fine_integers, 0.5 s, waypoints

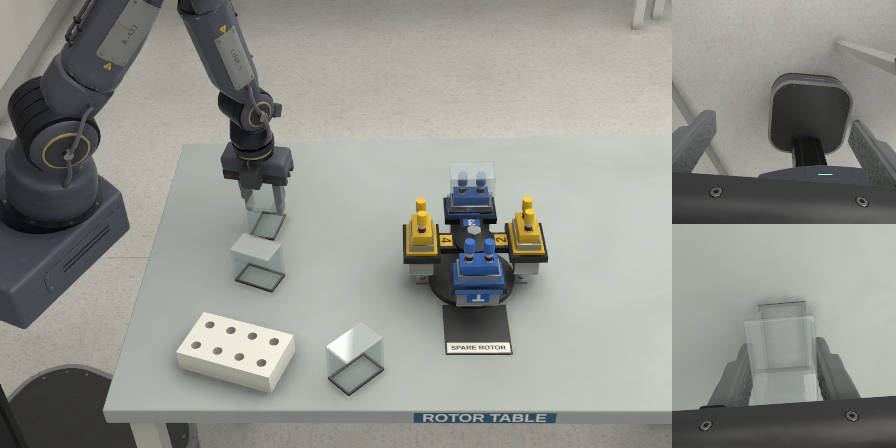R 297 -391 52, 12 3 -99, 21 -98 0, 45. L 434 186 362, 0 0 -100, 0 -100 0, 110. Base. Camera -719 -1106 1015, 67 38 -64, 45 -89 -5
29741,-39136,5151,-31034,-3337,-1862,4510,43403,18619,36218,-31408,-1,34,11000,0,0,0

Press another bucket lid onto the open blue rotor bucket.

29751,-40254,7151,-31055,-3351,-1903,3410,43402,18619,36197,-31413,-1,18,11000,-2,0,2
